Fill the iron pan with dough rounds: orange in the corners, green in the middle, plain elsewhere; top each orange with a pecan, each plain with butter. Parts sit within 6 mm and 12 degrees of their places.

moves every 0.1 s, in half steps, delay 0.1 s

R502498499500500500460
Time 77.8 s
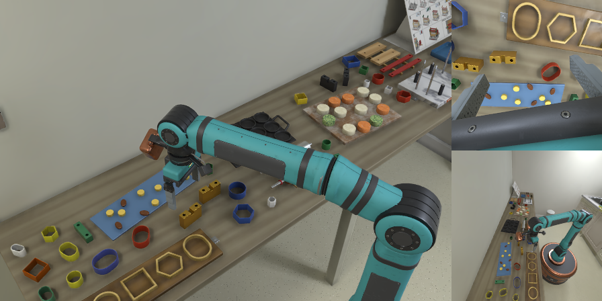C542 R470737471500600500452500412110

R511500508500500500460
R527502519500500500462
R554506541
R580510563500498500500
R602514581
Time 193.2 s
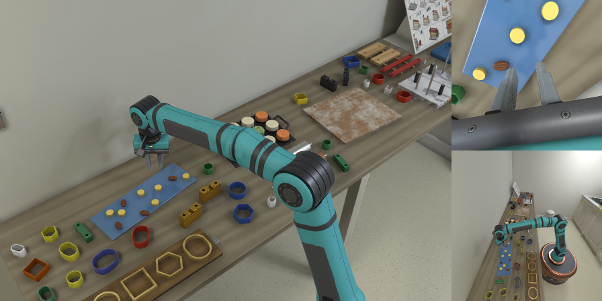C542 R435777532500600501400500497026

R396522392498484500500
R404536400500484500500
R426548424500488500500
R453550447500490502500
R477538473
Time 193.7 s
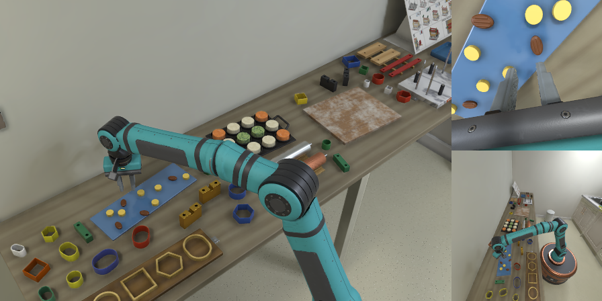C542 R416782513501600501401501487026

hold
R499506496
hold
hold
hold
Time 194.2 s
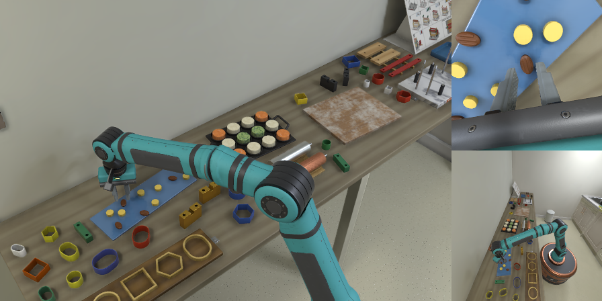C542 R414787511500600500401500485026

hold
hold
R502498502
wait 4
R502512498
R502528498500498500500
R502534498
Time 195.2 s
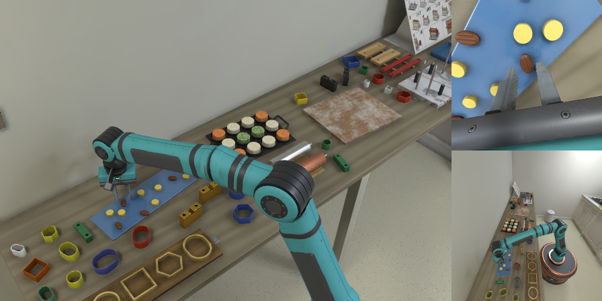C542 R415787511500600500401500485026

R500530498
hold
R500506498
hold
R502498500500500500491
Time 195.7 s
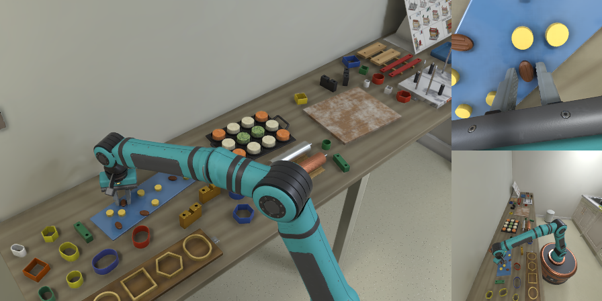C542 R414792511500600500401500484026

R502498500
hold
hold
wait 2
R502478498
R506456503
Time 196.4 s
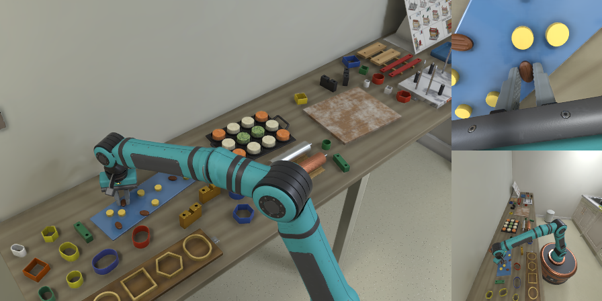C542 R414792511500600500401500484018

R518424517500508500500
R537408536500518500500
R561416564500528500500
R582438587500536500500
R595464603500540500500
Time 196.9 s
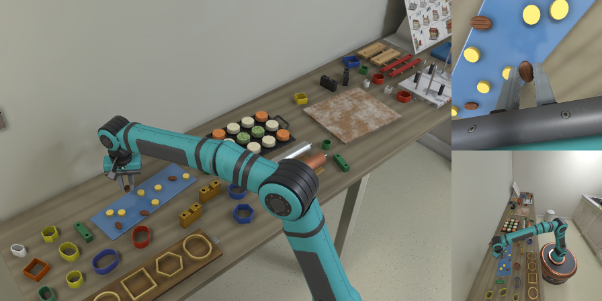C542 R422778519500600500400500496018

R602482608500542500500
R606490610500542500500
R604496611500544500500
R605498611500544498500
R605498612502544498500
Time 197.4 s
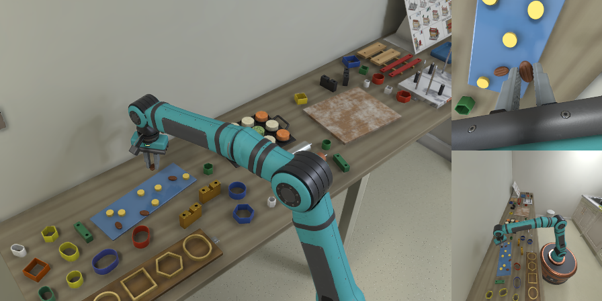C542 R440776539499600499402499522018

R605498612501542498500
R605498611502542499500
R605498612502542499500
R605498611502544499500
R606496612502544499500
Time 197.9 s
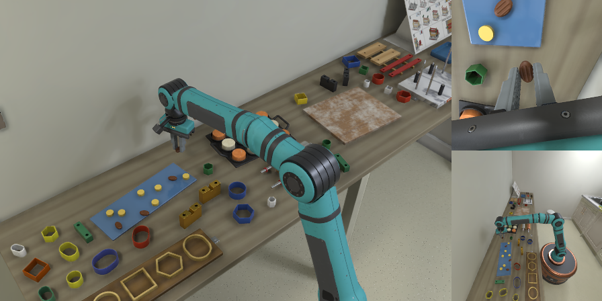C542 R460776561500600500413500549018

R604496610502544499500
R605496610500544500500
R604500609500542500500
R601510608500542500500
R594522601501540499500
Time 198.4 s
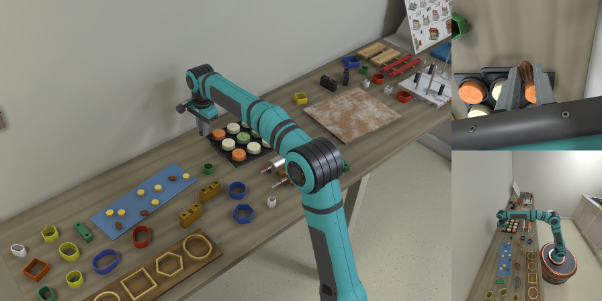C542 R482777585499600499433500575018

R573534577501532499500
R551540551501522498500
R528532526
hold
hold
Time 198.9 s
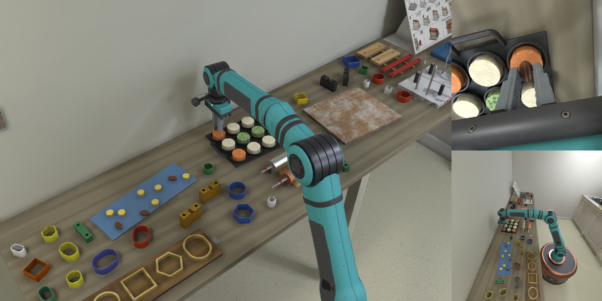C542 R492783596500600500445500584018

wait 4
R500496496
R499496494
hold
hold
hold
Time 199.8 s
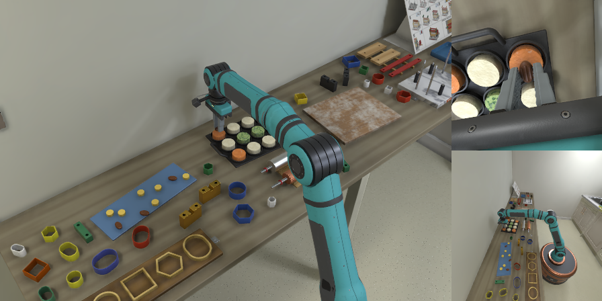C542 R492783596500600500445500584018

hold
R501508498
R503518499
R503522499
R503518499
R502510497
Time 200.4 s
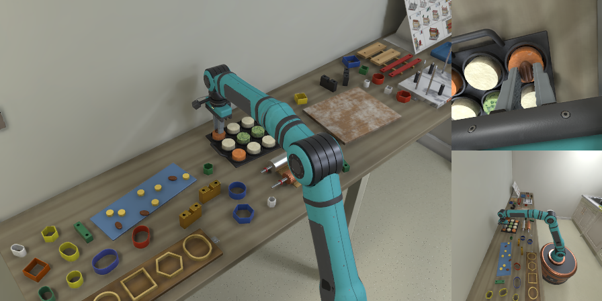C542 R492787596500600500445500584018

R502504497500502500508
hold
R501498498
hold
hold
hold
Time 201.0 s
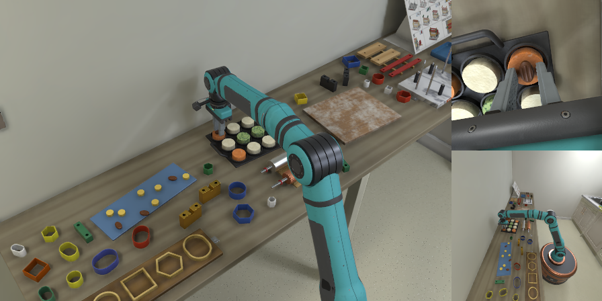C542 R493788596500600500446500584026

R499476494
R493456488502498501500
R476440463502486501500
R456438436502474501500
R437450410500462500500
R429466397500454500500
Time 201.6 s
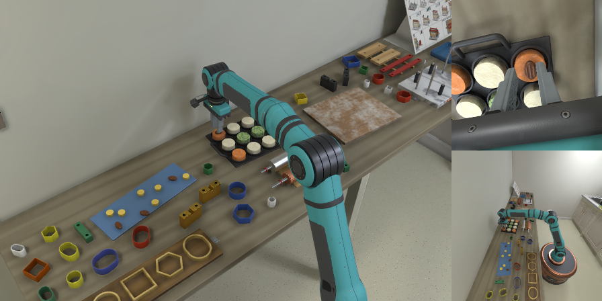C542 R490781592500600500442500581026

R427482393500448500500
R427488393500446500500
R426494394500446500500
R425494393500446500500
R425496391500446500500
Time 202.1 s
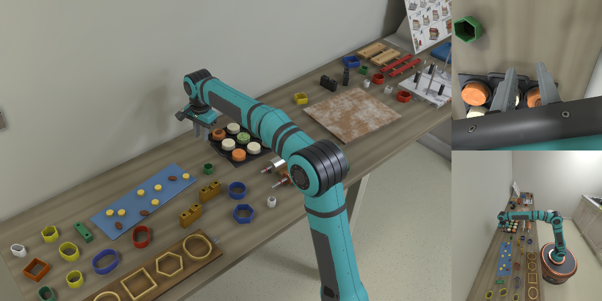C542 R475777573500600500418500557026

R425496391500446500500
R425496392498446501500
R425498393498446501500
R424498392498446501500
R425498391500446500500
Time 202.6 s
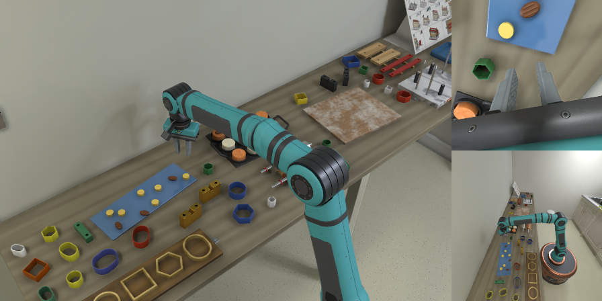C542 R461777552500600500403500524026

R426496391500446502500
R425496393500446502500
R426498394500446502500
R425498392500446500500
R425498392500446500500
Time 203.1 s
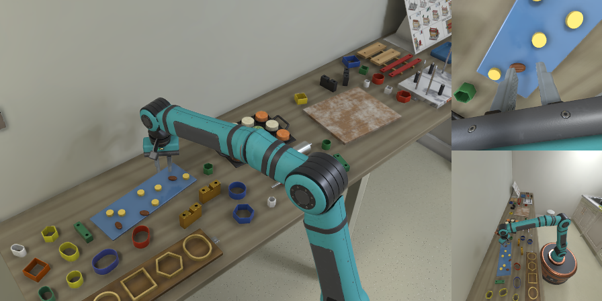C542 R444777529500600501401500484026

R426498391498446500500
R426498392498446501500
R425500394497448501500
R425502394499448502500
R426508394500446500500
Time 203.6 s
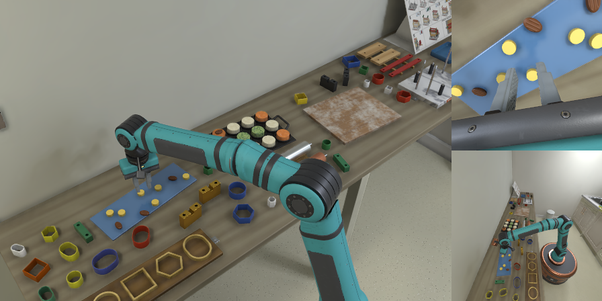C542 R429777509500600500414500449026

R428522397500446500500
R433534403500448500500
R448546423499458502500
R466548446499470501500
R483538472498482501500
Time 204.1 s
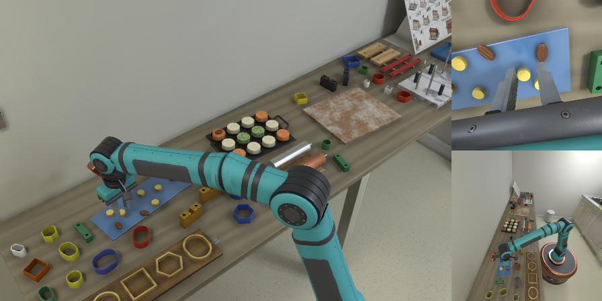C542 R417782491501600501434501425026

hold
hold
hold
hold
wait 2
R501498502
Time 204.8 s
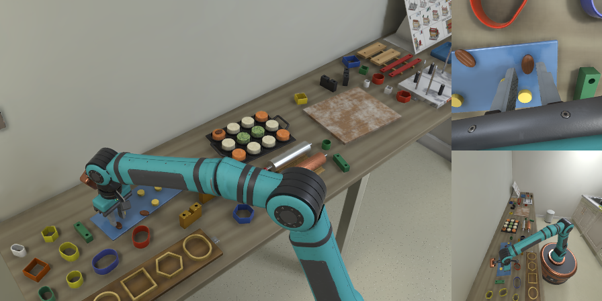C542 R415787488500600500440500420026

R502498503
hold
hold
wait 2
R500500497500516500500
R499504496500530500500
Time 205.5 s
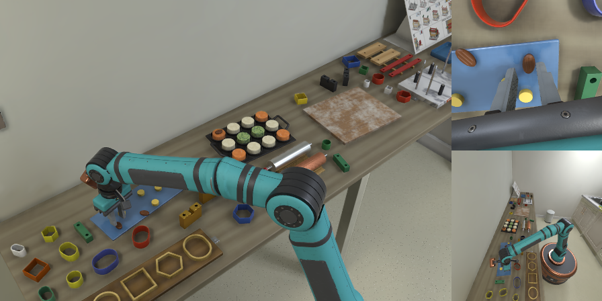C542 R415787488500600500439500421026

R499506496500544500500
R500510497500546500500
R501514499500536500500
R501520499
R501524498
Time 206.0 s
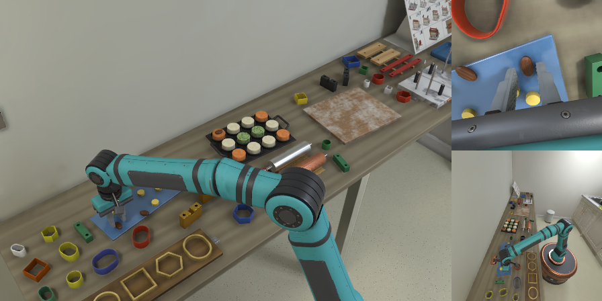C542 R414789488500600500421500439026

R501522498
R503514500
hold
hold
R503498500502500501491
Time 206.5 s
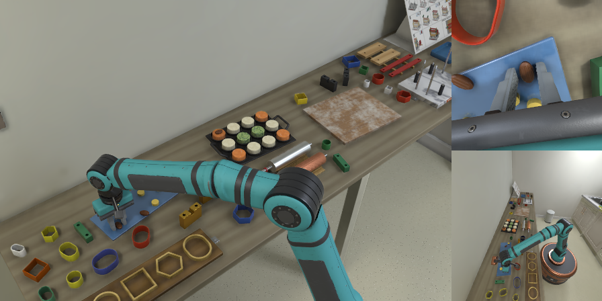C542 R414793488500600500420500439026

hold
hold
hold
hold
hold
